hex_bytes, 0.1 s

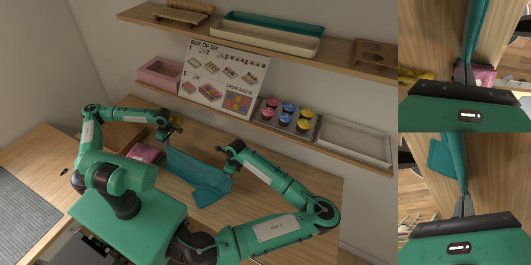R 157 896 506, -2 100 -5, 48 5 87, 5. L -184 895 705, -2 100 -4, -49 -5 -87, 3. Base. Camera 1091, 0 75 66, 100 0 0

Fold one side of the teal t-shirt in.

800882887800800800F097FB77F888800800800FD6800800800
